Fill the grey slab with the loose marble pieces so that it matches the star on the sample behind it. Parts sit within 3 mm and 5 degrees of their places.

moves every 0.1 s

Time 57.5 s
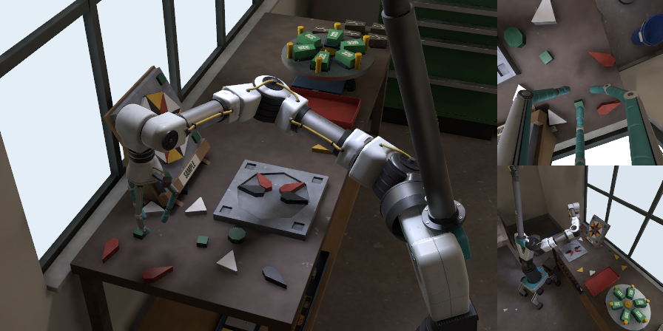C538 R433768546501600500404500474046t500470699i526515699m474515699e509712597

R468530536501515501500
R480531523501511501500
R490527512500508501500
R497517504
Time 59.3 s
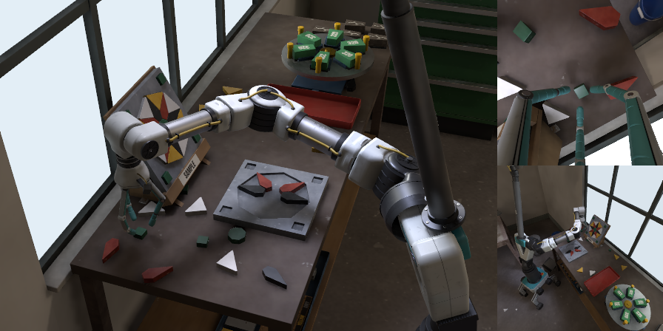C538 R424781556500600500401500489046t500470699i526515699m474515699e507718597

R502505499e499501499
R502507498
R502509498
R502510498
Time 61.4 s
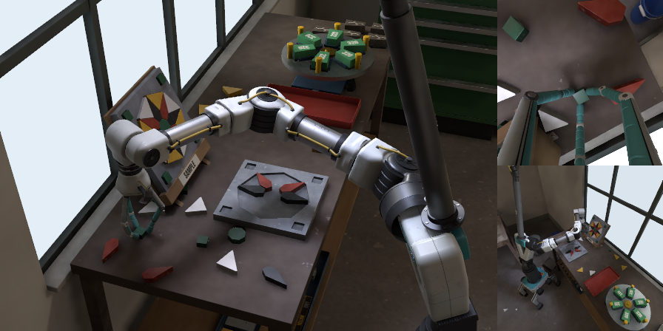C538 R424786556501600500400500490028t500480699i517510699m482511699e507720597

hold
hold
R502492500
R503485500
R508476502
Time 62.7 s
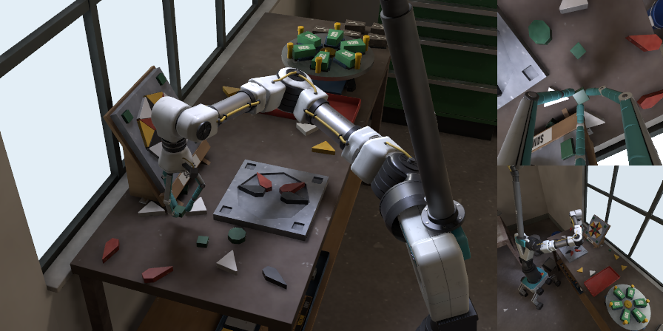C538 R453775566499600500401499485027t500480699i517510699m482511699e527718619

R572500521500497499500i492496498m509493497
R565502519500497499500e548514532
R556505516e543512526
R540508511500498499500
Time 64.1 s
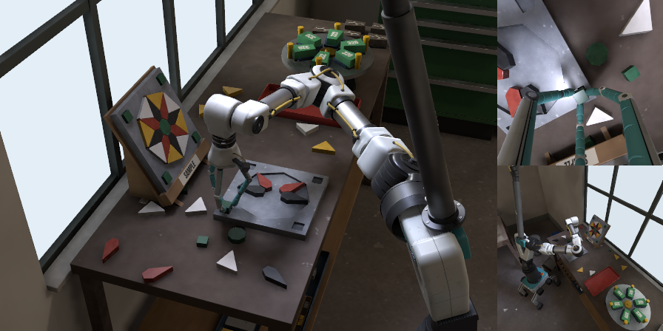C538 R480779574500600500402500481027t500480699i517510699m482511699e548724634

R501502499
R501503499
R501503499
R501503499
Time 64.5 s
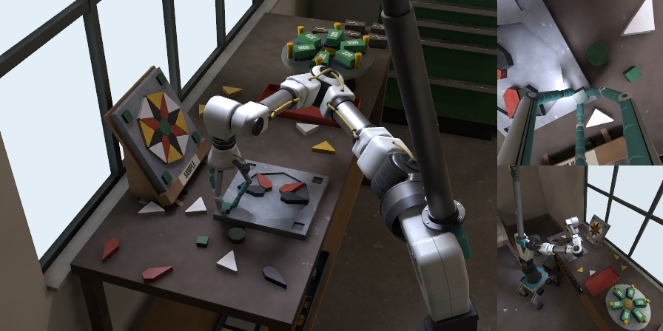C538 R480781574500600500402500480027t500480699i517510699m482511699e548725634

R501502499
hold
Ri494496498
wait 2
Rt500504499i497498499m505497499
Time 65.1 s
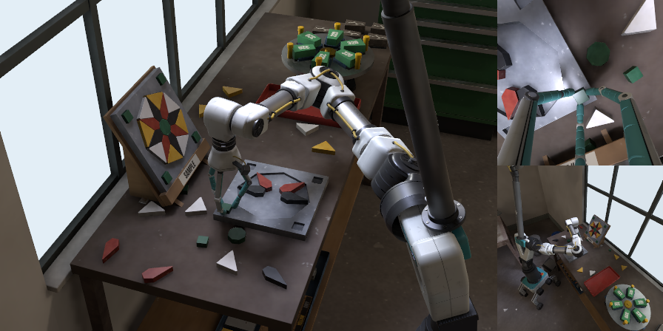C538 R480782574500600500402500480027t500480699i517510699m482511699e548725634

Rt500501500i499500500m500500501
Rt500499500i501501500m499500500
Rt500498500i501501500m499500499
Rt500498500i502501500m498501499
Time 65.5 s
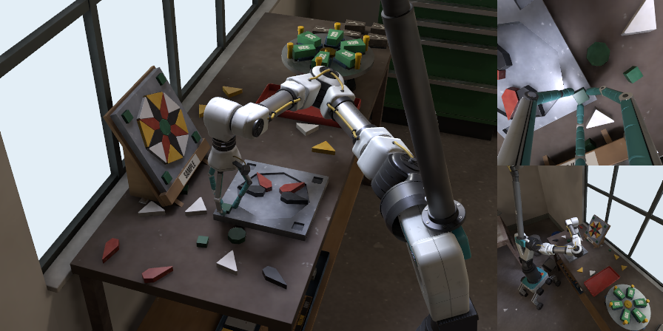C538 R480782574500600500402500480031t500479700i518511700m480512700e548725634

Rt500497500i502501500m498501500
Ri503501500
hold
hold
Rm500499500
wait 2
R501490499500499500500t500494500i504503500m496503500
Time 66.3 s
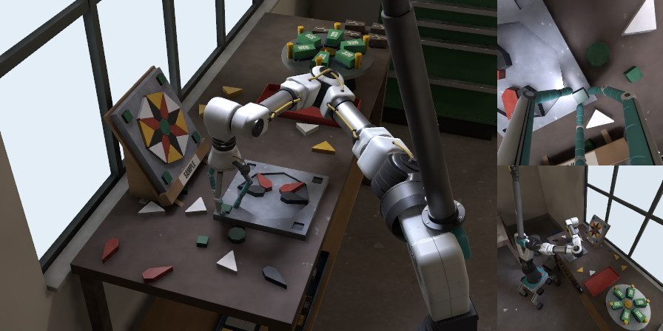C538 R480782574500600500402500480036t500476700i521512700m478512700e548725634

R501480499500498500500t500493500i506503500m494504500
R501464499501495501500
R501451499501491501500m498501500
R501438499501488500500
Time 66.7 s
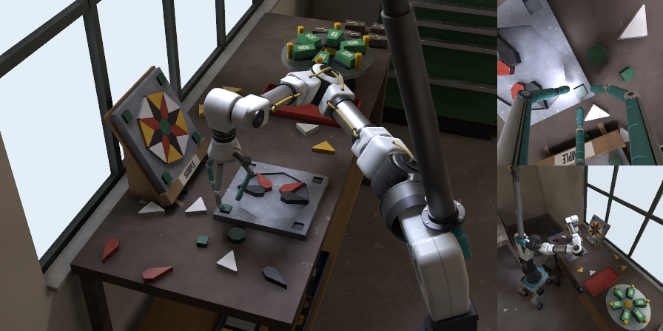C538 R480773574499600500403499476050t500469700i527515700m473516700e547723633

R501431499500485500500e490476490
R497430498500484500500e487472487
R492433498500483500500e485472485
R480443497500483499500e482469481
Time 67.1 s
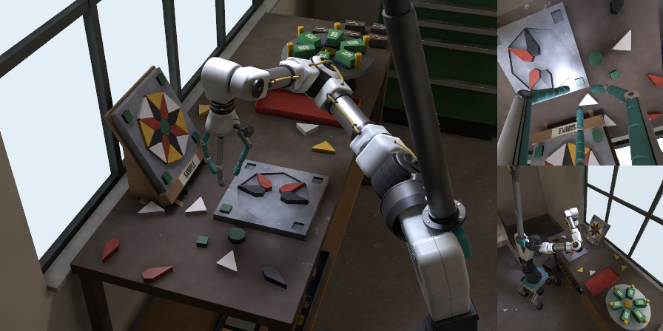C538 R479752574499600500408499460050t500469700i527515700m473516700e544715629

R468454497501484499500e477468476
R455467497502484500500e474468472
R444478496504483501500e469471467
R436488495508482502500e465469460
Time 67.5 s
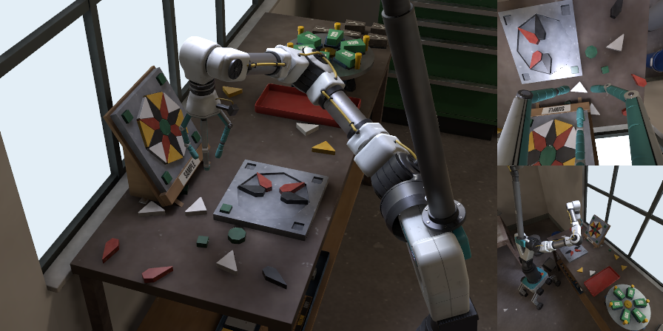C538 R467740573500600501417501444050t500469700i527515700m473516700e536704621

R431494494512481502500e461472453
R429497493515481503500e460472447
R428498493516482503500e459478443
R431499494517483503500e459486442
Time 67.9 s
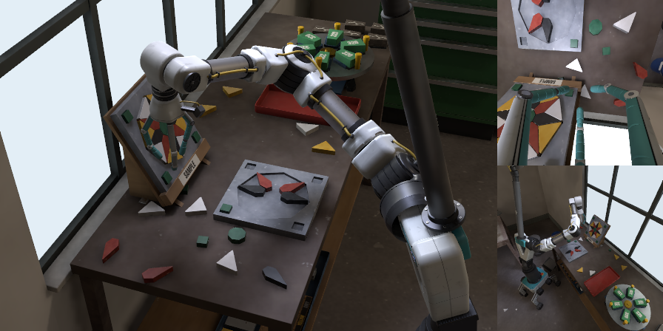C538 R444739572497599514430508429050t500469700i527515700m473516700e524695605

R436499494517485503500e459494442
R449502495517489503500e467500452
R462504495516492503500
R479502496512495503500
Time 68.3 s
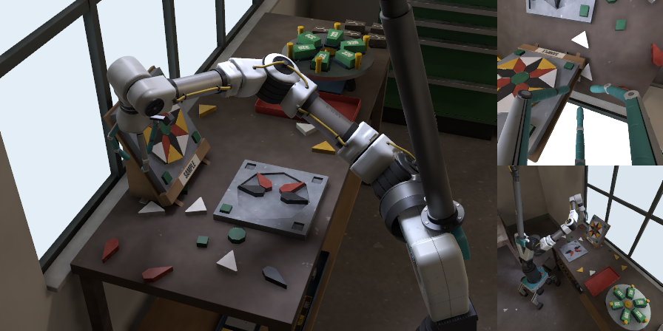C538 R427739572493596528439518423050t500469700i527515700m473516700e513692588

hold
hold
hold
hold
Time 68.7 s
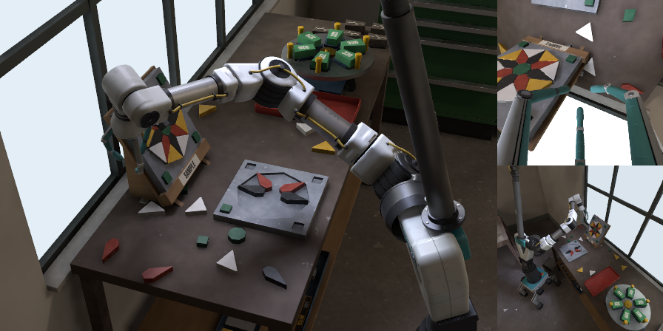C538 R423740572490593536442523422050t500469700i527515700m473516700e511693586

Rt500501500
Rt500517502i495499503m504497504
Rt500548502i487496508m513492509
Rt500576491i483496512m520488511
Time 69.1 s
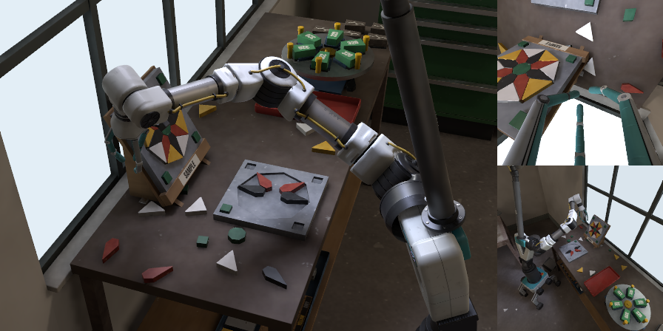C538 R423740572490593536442523422023t500506703i520514707m480511708e511693586

Rt500585471i474491508m523486507
Rt500557472m516490503
Rt500522486i487495500
Rt500506495i497499500m503499500
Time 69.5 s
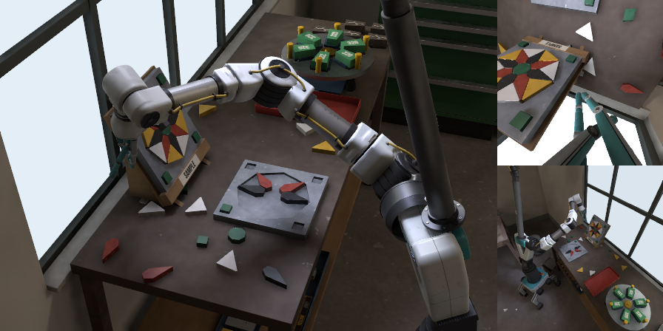C538 R423740572490593536442523422046t500576675i500509714m497499713e512693586

Rt500503498i495497499m504500499
R501499499i497497499
R502505500i497497499
R502512501i497497499
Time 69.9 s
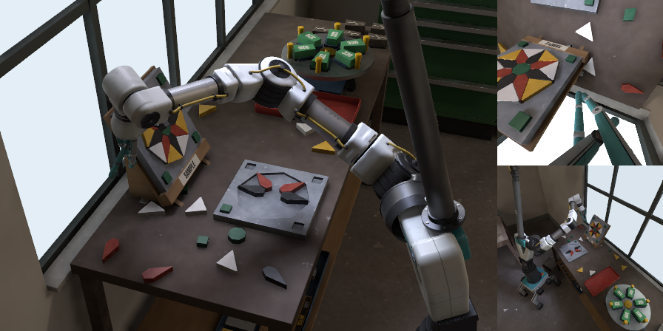C538 R423740572490593536442523422048t500579673i499508713m500497712e512693586

R503523503500503501500
R503533505500506502500
R503543506499509504500e499518516
R504550507499511505500e499520518
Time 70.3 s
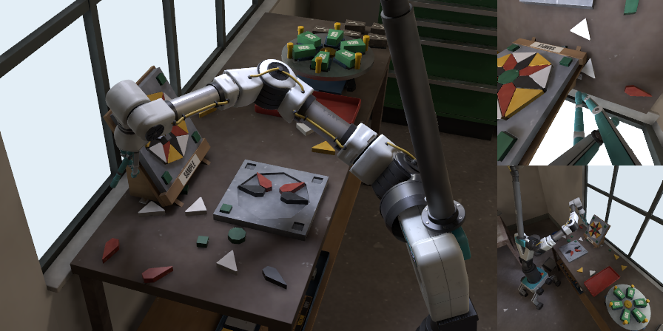C538 R423751573490593536436522426048t500579673i499508713m499497712e512697590

R504551507499511505500e499520516
R504547506499510504500
R503537504499508503500
R503527503499506502500
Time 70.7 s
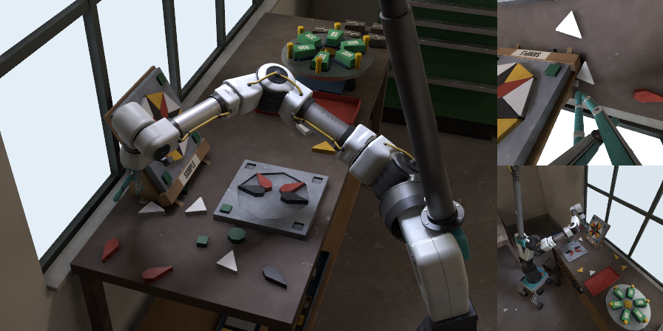C538 R424766576490593536428518433048t500579673i499508713m499497712e512702595

R502516501
R502507500500502501500
hold
hold
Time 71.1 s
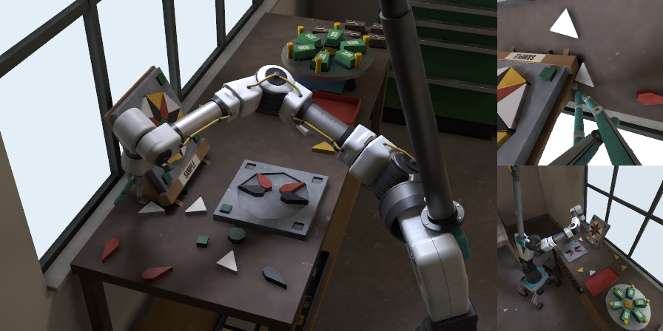C538 R424769576490593536426517435048t500579673i499508713m499497712e512704597

hold
R501494499499499499500
R502489498498498498500
R502485497498497497500
R502485497498497497500
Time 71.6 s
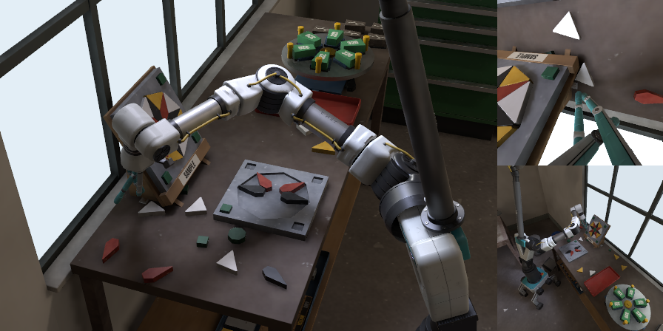C538 R424767576491593534428518433048t500579673i499508713m499497712e512704596

R500497500498497498500
R499510504
R499522508
R499526509e498512505
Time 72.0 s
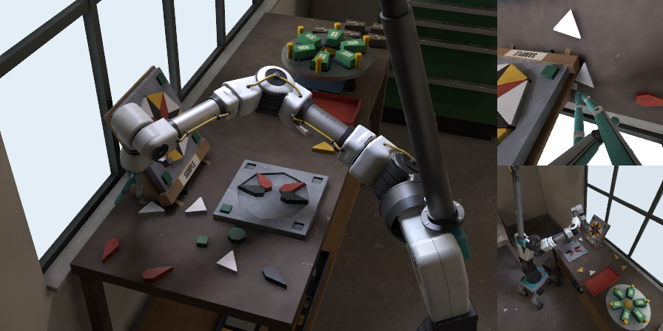C538 R424770577492594533429518431048t500579673i499508713m499497712e512705597

R499526509
R499524509
R500522508
R500520507
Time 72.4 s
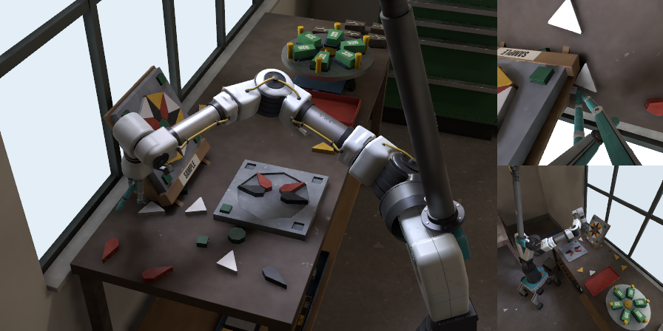C538 R423778580492594533429518432048t500579673i499508713m499497712e512708599

R500516505
R500512504
R500509503
R501506501
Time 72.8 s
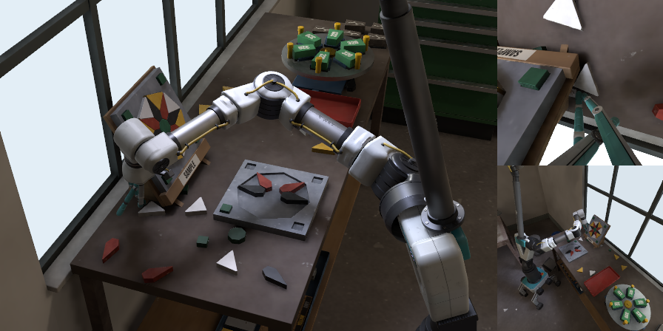C538 R423782581492594533429518432048t500579673i499508713m499497712e512710600

R504502497
R507500494
R509499491
R509498490
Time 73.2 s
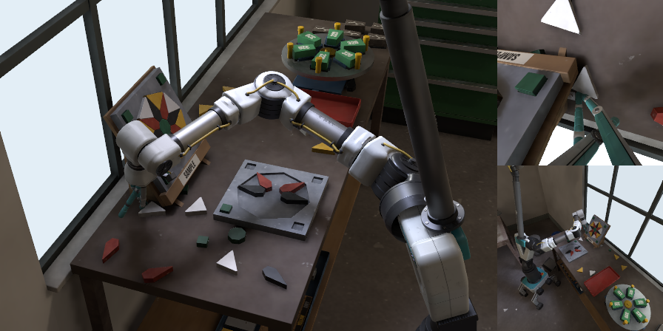C538 R424783580492594533429518432048t500579673i498508713m499497712e512711601

R510498489
R510498489
R510499489
R510499489e499498498
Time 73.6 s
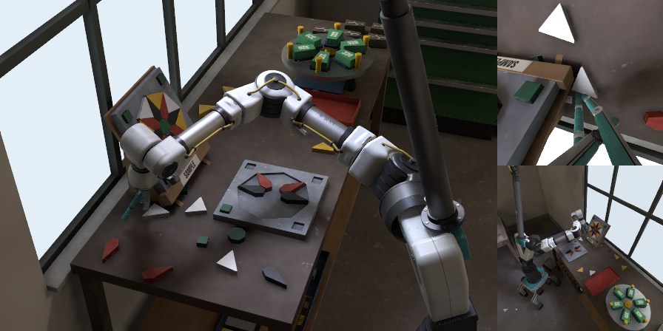C538 R427783577492594533429518432048t500579673i498508713m499497712e513710601

R510499489
R510498489
R510498489
R510498489
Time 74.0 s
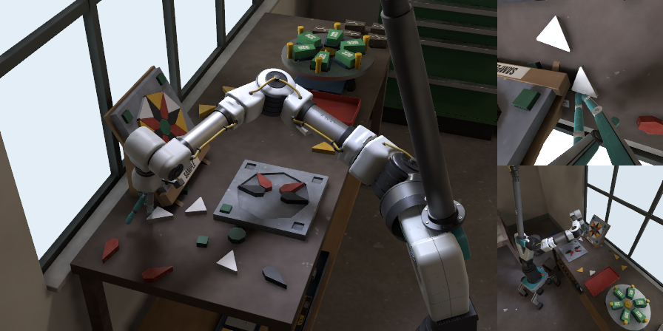C538 R430783574492594533429518431048t500579673i498508713m499497712e513709601

R510498489
R511498489
R510499489
R510499490
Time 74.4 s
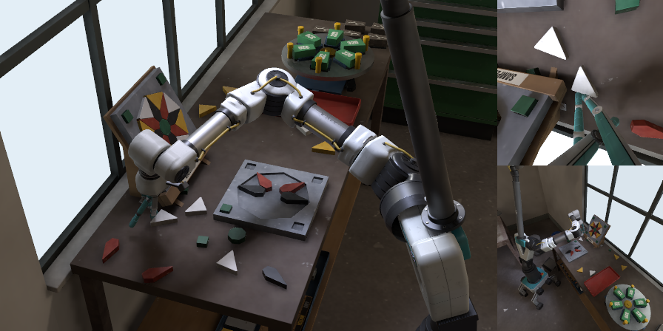C538 R433783571492594533429518431048t500579673i498508713m499497712e513709602

R510499489
R510498489
R510498489
R510498490
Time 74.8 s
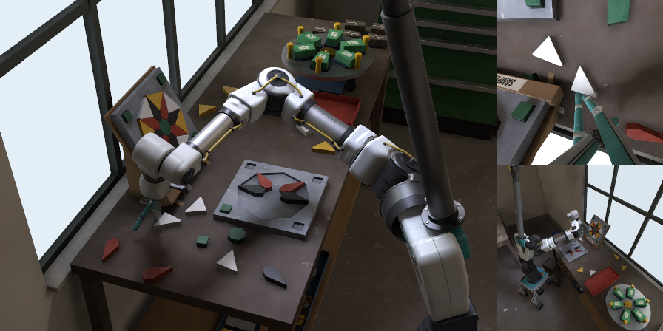C538 R436783568492594533429518432048t500579673i498508713m499497712e514709602

hold
hold
R501498499
R499497500
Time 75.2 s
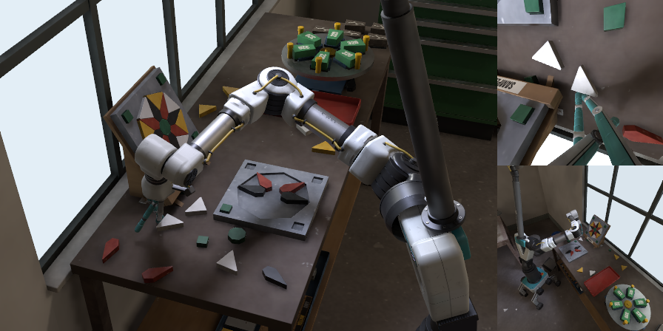C538 R437783567492594533429518431048t500579673i498508713m499497712e514708602

R500490498
R501481494e499491494
R503473491
R503471490
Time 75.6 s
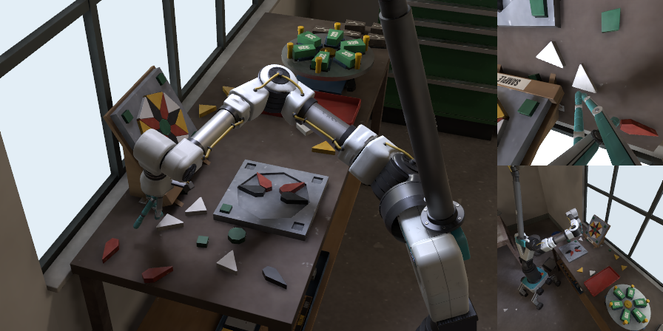C538 R437778565492594533429518431048t500579673i498508713m499497712e514706601

R503478492
hold
R502494497
hold
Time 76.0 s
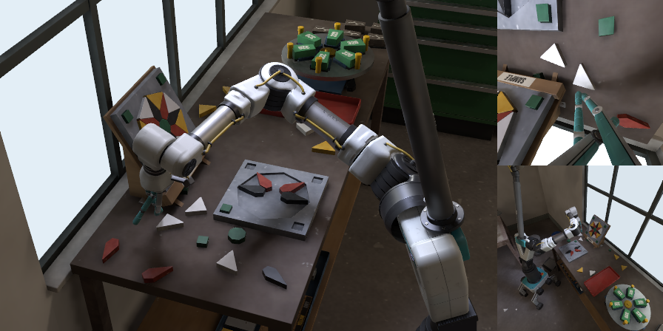C538 R437774564492594533429518431048t500579673i498508713m499497712e514704600

hold
R497496497496500499500
R492495494491499498500
R482495489487493495500
R475496483486486493500
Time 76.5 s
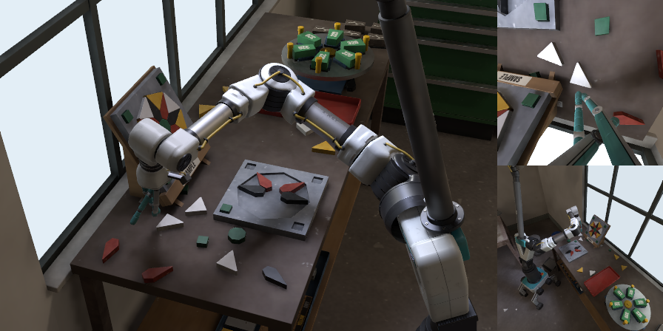C538 R436773562493596528430515430048t500579673i498508713m499497712e513705599

R469497478486478493500
R467498475486474493500
R467498475486473494500e478511470
R468499476486474495500
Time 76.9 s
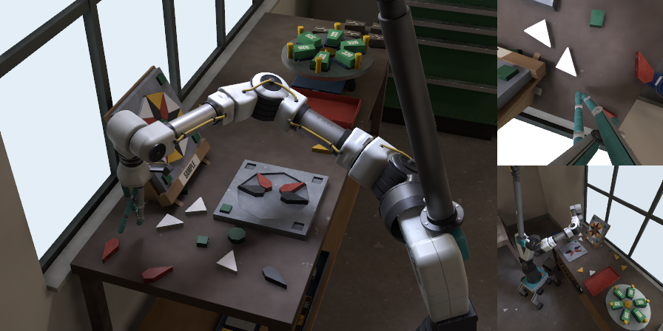C538 R425773554498600510452507413048t500579673i498508713m499497712e507708592

R475501480490478497500
R482502484494484499500
R490502490498490500500
hold
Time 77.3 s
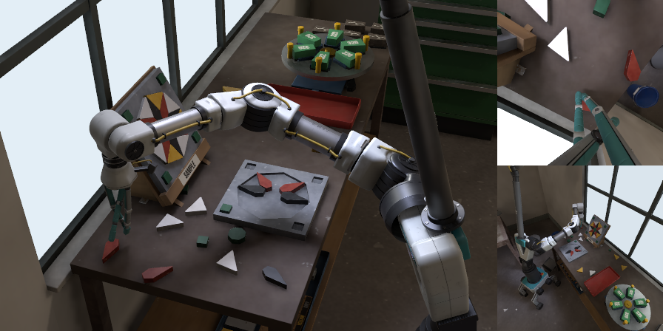C538 R418774548500600501469501405048t500579673i498508713m499497712e503710585

hold
hold
hold
Rt500499501i499497500m500502501
Rt500477517i512504501m488510502
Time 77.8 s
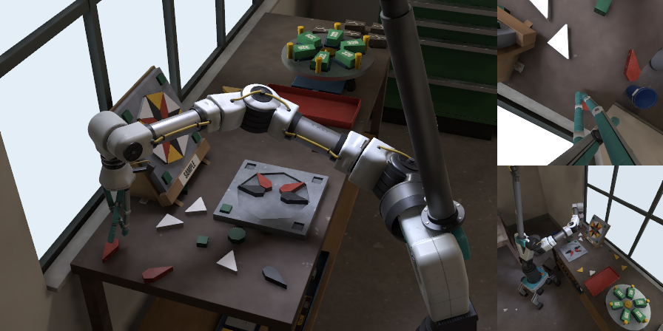C538 R418774547500600500472500404048t500579673i498508713m499497712e503710584

Rt500432536i531512501m470520502
Rt500390535i567532493m435541493
Rt500367509i565531489m438537489
Rt500402490i542520489
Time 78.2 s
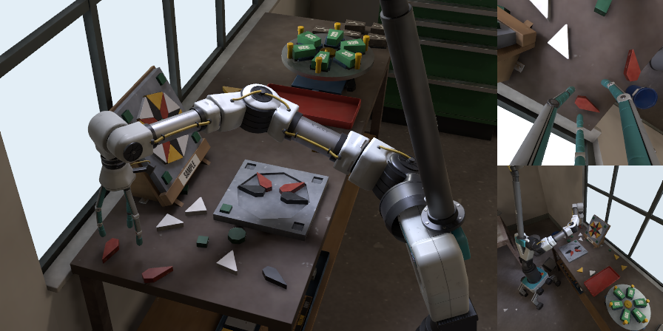C538 R418774547500600500472500404077t500480714i549531712m450529712e503710584

Ri523512491m478513491
Rt500484493
hold
R500499499t500500499i499499499m500500499
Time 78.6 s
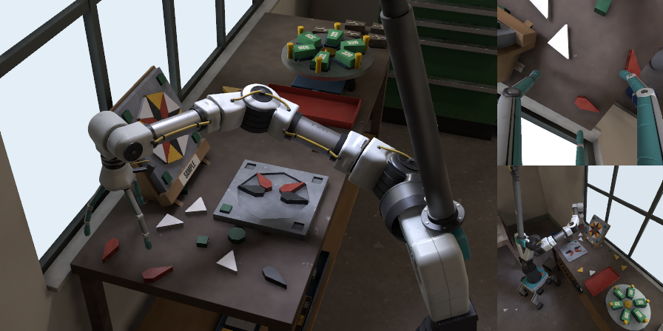C538 R418774547500600500472500404175t500404700i583548700m417548700e503710584

R496500498t500508499i493496499m506496499
R491502496t500512500i491494500m509495500
R484502493t500512500i491495500m509495500
R479502491t500512500i490494500m510494500
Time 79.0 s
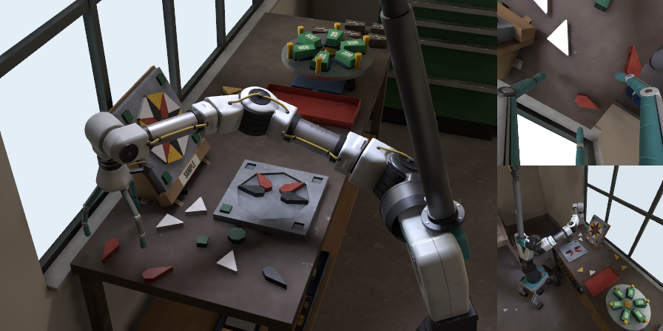C538 R415775547500600500472500404154t500417700i573542700m427542700e501711581

R480505490t500512500i491495500m509495500
R483508492t500512500i491495500m509495500
R490512495t500512500i491495500m510494500
R495514497t500512500i491495500m509494500
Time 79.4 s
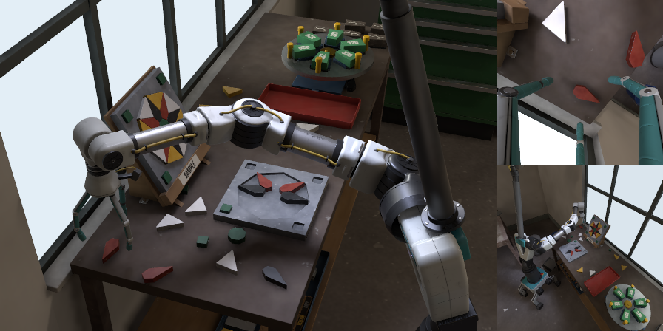C538 R409777544500600500472500404124t500434700i560535700m440535700e497714572

R499511498t500512500i491495500m510495500
Rt500512500i491494500m510495500
Rt500512500i490494500m510494500
Rt500512500i490494500m510494500
